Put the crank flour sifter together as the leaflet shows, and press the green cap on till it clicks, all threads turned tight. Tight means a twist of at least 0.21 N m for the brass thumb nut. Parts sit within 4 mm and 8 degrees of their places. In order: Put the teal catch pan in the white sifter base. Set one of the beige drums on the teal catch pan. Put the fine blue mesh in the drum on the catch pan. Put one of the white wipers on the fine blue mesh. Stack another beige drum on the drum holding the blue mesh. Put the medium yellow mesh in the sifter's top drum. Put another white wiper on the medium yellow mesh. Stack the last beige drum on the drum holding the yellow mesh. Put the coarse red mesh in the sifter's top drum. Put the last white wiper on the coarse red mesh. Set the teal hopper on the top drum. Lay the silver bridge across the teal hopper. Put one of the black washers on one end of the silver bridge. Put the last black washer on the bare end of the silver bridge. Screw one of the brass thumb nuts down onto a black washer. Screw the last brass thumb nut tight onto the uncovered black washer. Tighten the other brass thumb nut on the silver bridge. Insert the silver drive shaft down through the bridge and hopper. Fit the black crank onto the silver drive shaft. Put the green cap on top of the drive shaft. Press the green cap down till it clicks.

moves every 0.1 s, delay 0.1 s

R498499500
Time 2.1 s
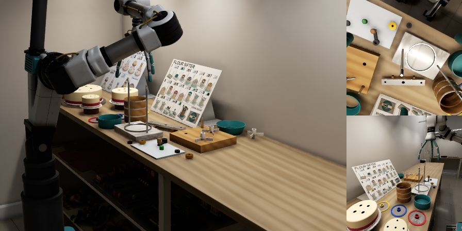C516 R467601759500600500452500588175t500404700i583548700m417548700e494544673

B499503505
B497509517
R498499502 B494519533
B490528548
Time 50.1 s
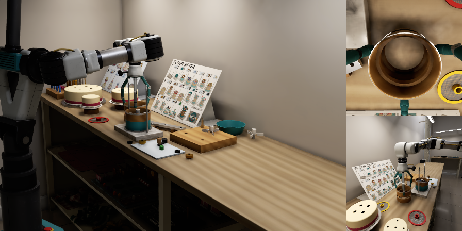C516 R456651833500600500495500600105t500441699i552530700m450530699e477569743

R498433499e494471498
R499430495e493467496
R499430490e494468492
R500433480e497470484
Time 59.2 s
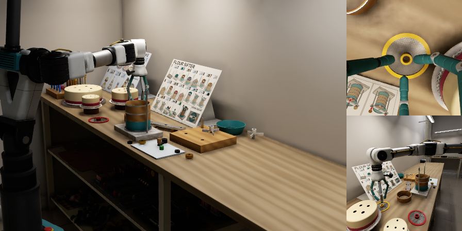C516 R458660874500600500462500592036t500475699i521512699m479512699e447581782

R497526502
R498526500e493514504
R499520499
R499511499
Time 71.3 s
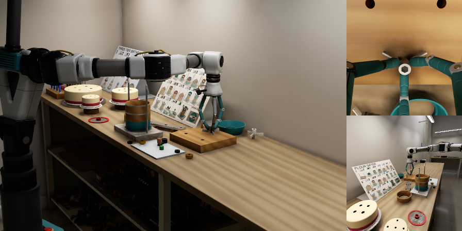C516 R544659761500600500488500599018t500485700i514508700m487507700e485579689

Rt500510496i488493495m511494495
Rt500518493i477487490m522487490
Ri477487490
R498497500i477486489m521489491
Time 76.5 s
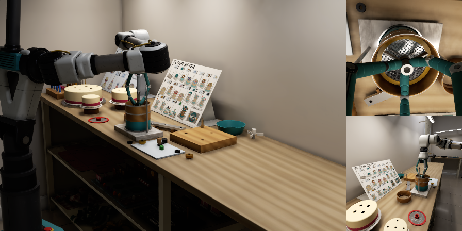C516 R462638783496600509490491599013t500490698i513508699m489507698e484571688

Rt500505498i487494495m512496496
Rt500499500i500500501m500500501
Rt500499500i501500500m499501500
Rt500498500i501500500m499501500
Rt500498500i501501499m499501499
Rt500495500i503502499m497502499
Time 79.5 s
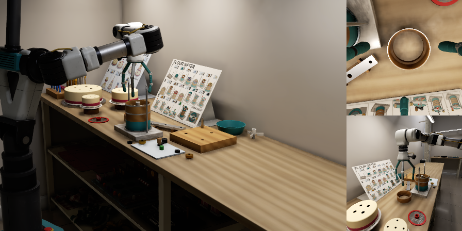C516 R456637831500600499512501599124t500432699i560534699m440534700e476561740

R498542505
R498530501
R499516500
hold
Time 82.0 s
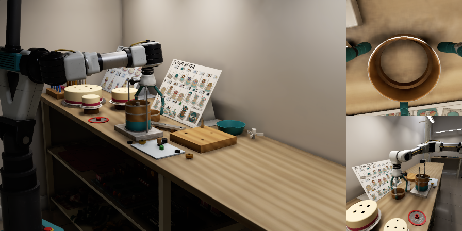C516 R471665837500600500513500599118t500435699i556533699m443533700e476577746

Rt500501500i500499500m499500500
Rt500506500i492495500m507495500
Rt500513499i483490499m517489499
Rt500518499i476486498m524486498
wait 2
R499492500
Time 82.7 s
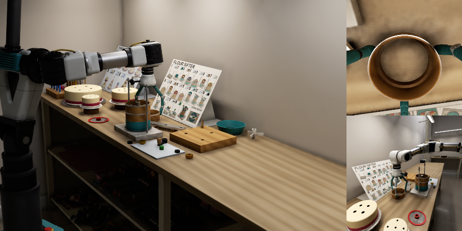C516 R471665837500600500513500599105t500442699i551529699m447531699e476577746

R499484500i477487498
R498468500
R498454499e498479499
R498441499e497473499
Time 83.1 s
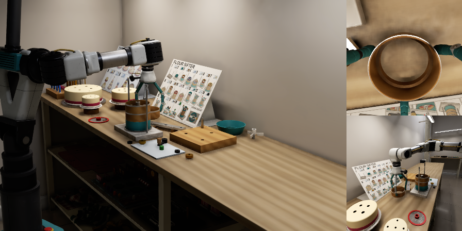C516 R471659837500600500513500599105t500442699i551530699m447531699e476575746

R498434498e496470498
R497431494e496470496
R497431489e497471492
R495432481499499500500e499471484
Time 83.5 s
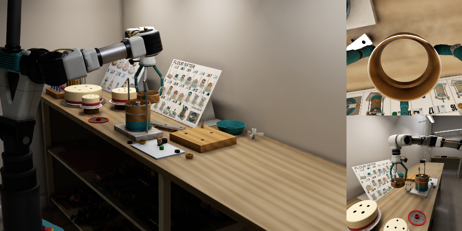C516 R471637836500600500513500599105t500442699i551530699m447531699e476565744

R494436473499498500500
R493441464499496500500
R492446457500496500500i476488498e506479463
R490453449500495500500e507481458
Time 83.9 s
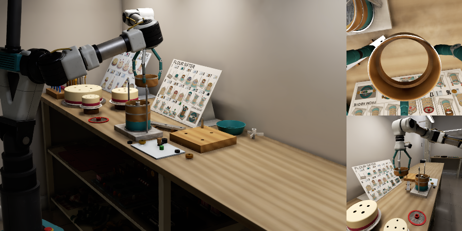C516 R469616827500600500510500600105t500442699i551530699m447531699e476555737

R489459444499495500500e507485454
R489466440499495500500e508492451
R489473438499495501500e507495447
R488485436499494501500
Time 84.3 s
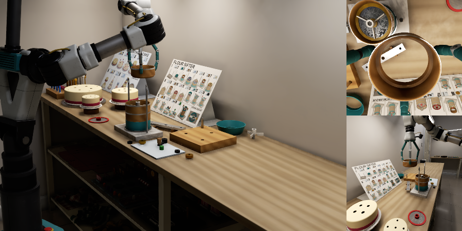C516 R466603808501600500504500600105t500443699i550530699m447531699e478549721

R488501437499494501500
R490524448499495500500
R493543462499497500500
R495554478
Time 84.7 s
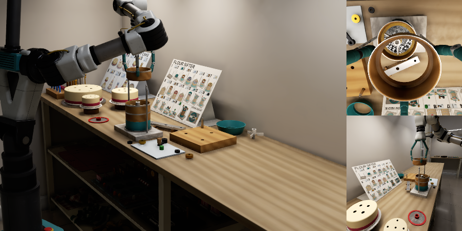C516 R463605788500600501497500600105t500443699i550530699m447531699e481552703

R496555490e507527484
R497544496e504518492
R497530499
R498516499
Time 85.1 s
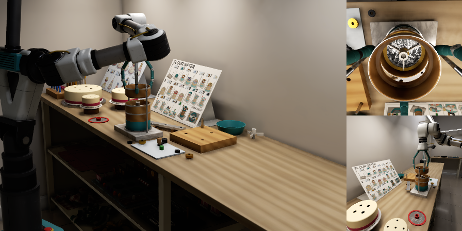C516 R462622784500600500497500600105t500443699i550530699m447531699e483560696

hold
hold
hold
hold
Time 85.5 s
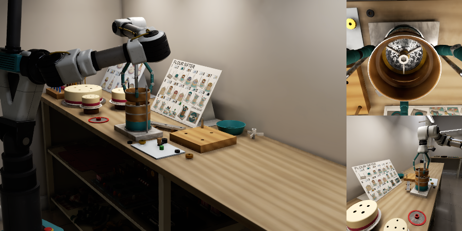C516 R462625784500600500497500600105t500443699i550530699m447531699e483562696

R498503500
R498507499500499500500
R498510499
R498510499
R498509499
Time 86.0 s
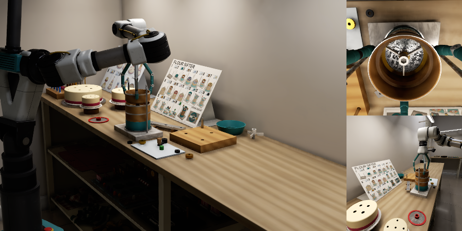C516 R462628784500600500496500600105t500443699i550530699m447531699e484563696

R498507500
R498504500
hold
hold
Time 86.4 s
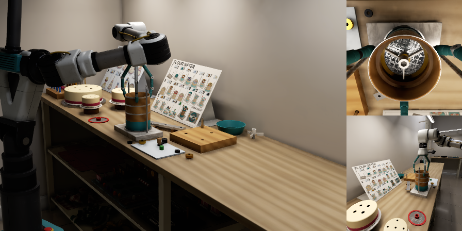C516 R462631784500600500496500600105t500442699i550530699m447531699e484564695

Rt500513500i483491500m518490500
Rt500504500i494497500m506497500
Rt500499500i501500500m499500500
Rt500499500i501501500m499500500
R499500500t500498500i501501500m499501500
Rt500498500i502501500m498501500
Rt500493500i505502500m495503500
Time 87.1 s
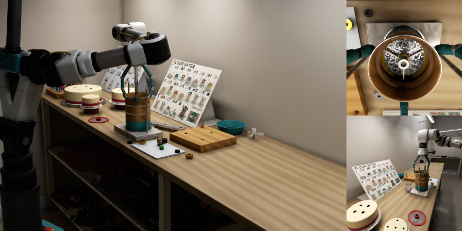C516 R461631783500600500496500600110t500440699i552531699m445532699e484564695

Rt500492500i506503500m494503500
Rm497502500
Ri502501500m501500500
R499497500
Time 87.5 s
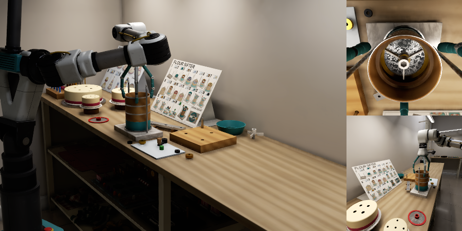C516 R462631784500600500496500600124t500432699i558534699m440535699e484564695

R499492500m501499500
R498484500
R497469500
R496455502t500504500i497498500m503498500
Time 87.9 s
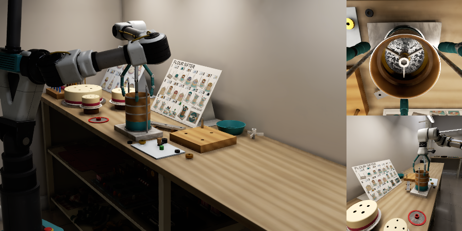C516 R462628784500600500496500600123t500432699i558534699m441534699e484564695

R491444508t500510500i492495500m508496500e494474511
R483442516t500513500i489493500m511494500
R471457528t500513500i489493500m511494500
R461477538t500513500i489494500m511494500
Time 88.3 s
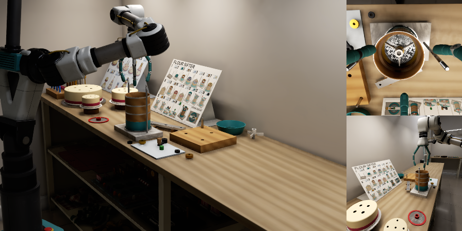C516 R459610787500600500496500600100t500444699i549528699m450529699e482556699

R456500545t500512500i489494500m511494500e492485550
R454515547t500512500i489494500m510494500
R454525545t500512500i490494500m510494500
R455530545t500512500i490494500m510494500
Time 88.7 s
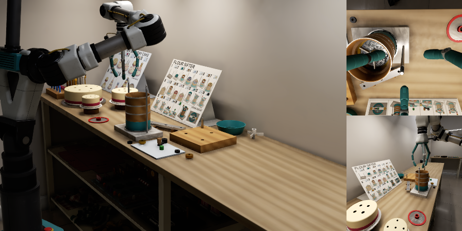C516 R444610802500600499496501600069t500460699i535521699m464521699e479549716

R456532545t500511500i490494500m510494500e488505552
R456532544t500504500i491494500m510494500e485507553
R456531544t500504500i496498500m504497500e483508551
R456533543t500504500i497498500m504498500
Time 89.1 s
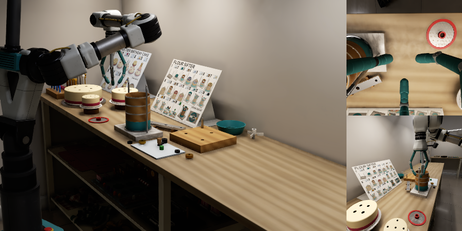C516 R430621817500600499496501600042t500472699i523513699m476514699e474550736

R458535542t500504499i496498499m504498499
R460540539t500501500i499499500m502499500
R466548534t500504500i495497499m505497499e482522540
R472554528t500510498i488493497m512493497
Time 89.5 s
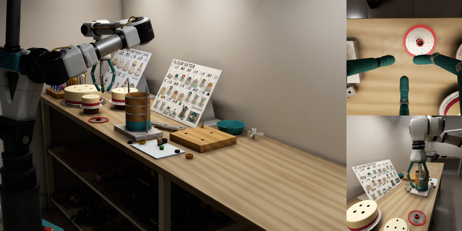C516 R416634831500600499496501600035t500476699i520512699m479512699e467554754

R480557519t500499501i501501501m499501501
R487554511t500495501
R493544505
R497530502
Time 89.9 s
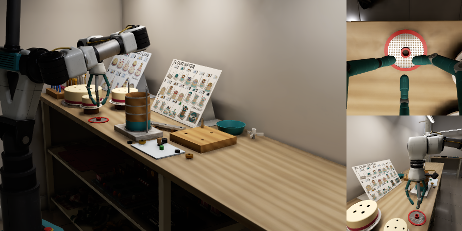C516 R410653838500600499496501600033t500476699i520512700m480512700e462563765

R498516500m499500500
hold
hold
hold
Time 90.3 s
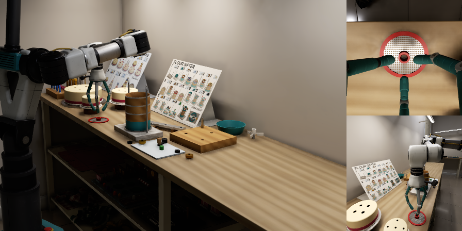C516 R409659838500600500496500600035t500476699i521512700m479512700e462568766

R499504500
R499510500
R499519499e500509502
R499525499501500500500e500512503
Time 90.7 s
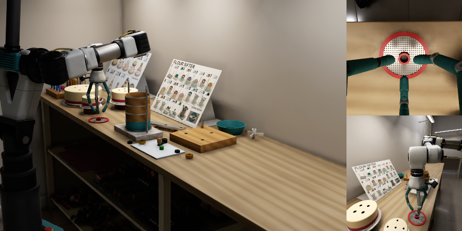C516 R409661838500600500496500600035t500476699i521512700m479512700e462569766

R499524499
R498519499
R499511500
hold
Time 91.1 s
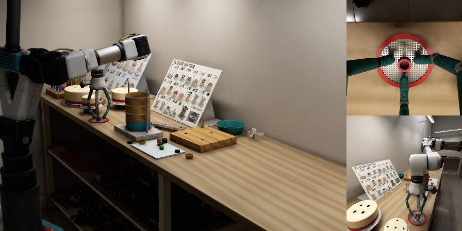C516 R409669838500600500496500600035t500476699i521512700m479512700e463573767

hold
Rt500503500i497499500m503499500
Rt500508500i493496500m508496500
Rt500504500i498499500m502499500
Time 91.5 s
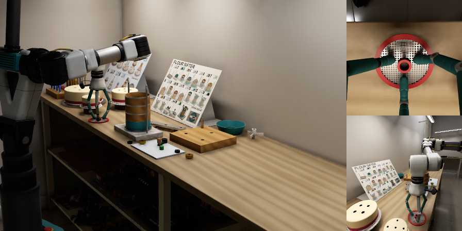C516 R409669838500600501496499600033t500477699i520511699m480511699e463573767

Rt500504499i493496498m507496498
Rt500508497i488493496m512493496
Rt500511497i485492495m514492495
R499499499
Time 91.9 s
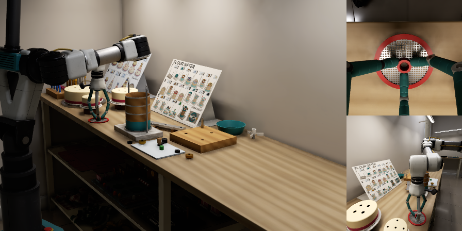C516 R409670838500600500496500600019t500483698i514508698m487507698e463573767

R499494499500500499500i488493496
R499485500t500508498i488492496
R499469500
R498453500
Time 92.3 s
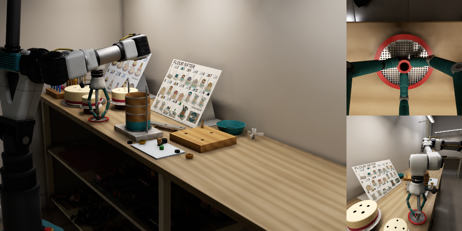C516 R409667838500600500496500600018t500484698i513508698m487507698e463572767

R499441499e499468492
R500434498
R502431495
R506431491
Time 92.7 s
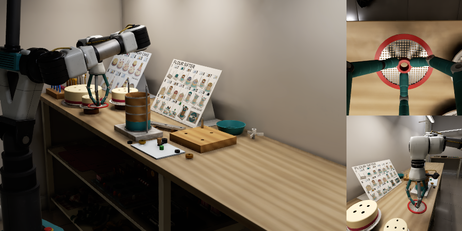C516 R410648838500600501496499600018t500484698i513508698m487507698e462563764

R513433485
R519437479e510472470
R525443471e514475463
R531449466e517479457
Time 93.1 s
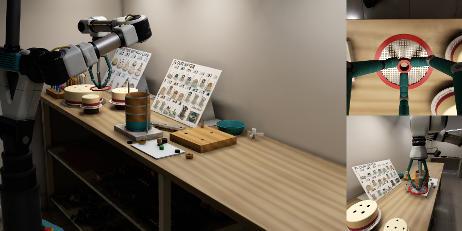C516 R415626833500600501496499600018t500484698i513508698m487507698e464552757

R536458460e520486453
R540465457m511495497e522492448
R543473454e522497445
R545478452
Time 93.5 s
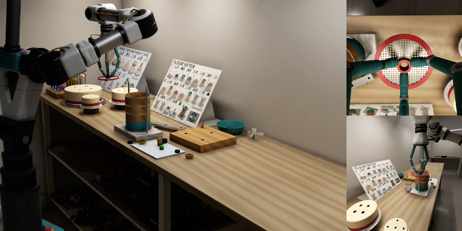C516 R428612819500600501496499600018t500484698i513508699m487507698e471546741

R546482452
R546483451
R546485451
R545490451e512514442
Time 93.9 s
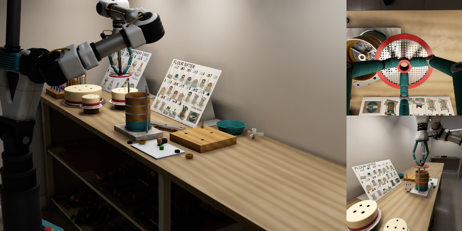C516 R444606803500600501496499600018t500484698i514508699m488507698e478548721

R543504454e510518445
R539520458
R529536469
R518545480
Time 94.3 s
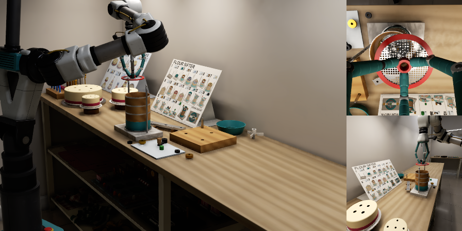C516 R459608787500600501496499600018t500484698i514508699m488507698e481553702

R507540491
R501529497
R499515500
hold
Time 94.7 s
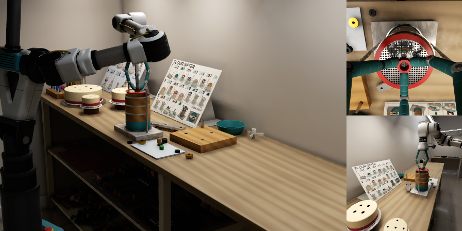C516 R462621783500600500496500600018t500484698i514508699m488507698e483561696

hold
hold
hold
R499504500
R500509501
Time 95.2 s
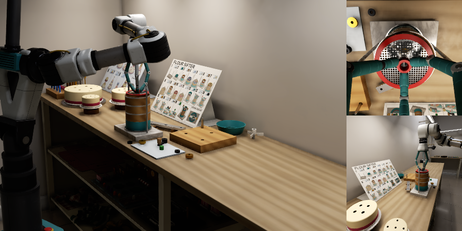C516 R462622784501600500496500600018t500484698i514508699m488507698e483562696

R500517501
R500521501e501509495
R499520500e501506496
R499515500e501507496
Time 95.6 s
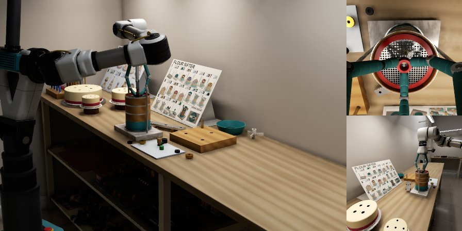C516 R463628784500600500496500600018t500484698i514508699m488507698e484564696

R498510500i488491496m511495496e502506497
R498507500e501505498
hold
hold
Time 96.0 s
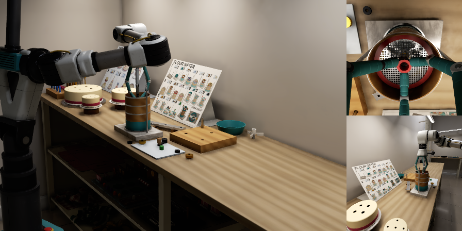C516 R463632784500600501496500600018t500484699i514508699m488507698e484566695

R499500499
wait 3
Rt500504499i494496498m506497498
Rt500501500i500500501m500500501
Rt500499500i501501500m499501500
Rt500498500i502501500m499501500
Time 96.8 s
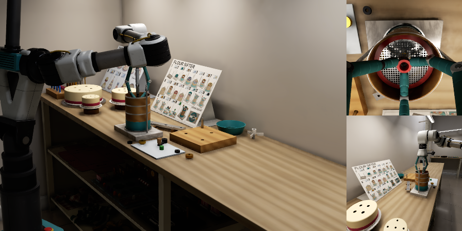C516 R463632784500600501496499600020t500483699i514508699m487508699e484566695

Rt500498500i502501500m498501500
Rt500497500i503501500m498501500
Rt500496500i504502500m496502500
Rt500495500m496502500
Ri504502501m496502500
Ri503502501
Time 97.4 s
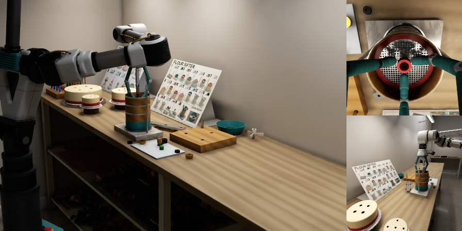C516 R463632784500600501496499600028t500478698i518510698m483510698e484566695

R498496500m498501500
R498490500m501500500
R498476500t500499501i500500501m500500501
R499460500t500504499i493496498m505497499
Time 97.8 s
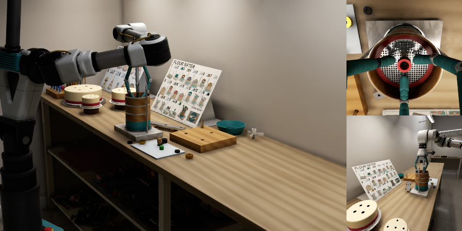C516 R463631784500600500496500600032t500477699i520512699m482511698e484565695

R498447500t500500501i500501500m498501501
R498440500i502502501e494476504
R498446500
R498458500
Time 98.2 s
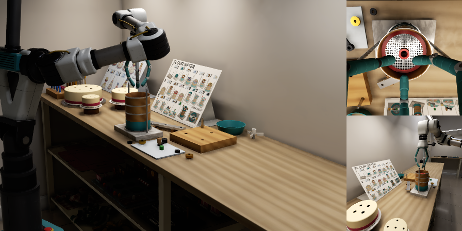C516 R463614784501600501496499600033t500476700i519512699m481511699e483560696

R498474500i501500500
R499487500
hold
hold
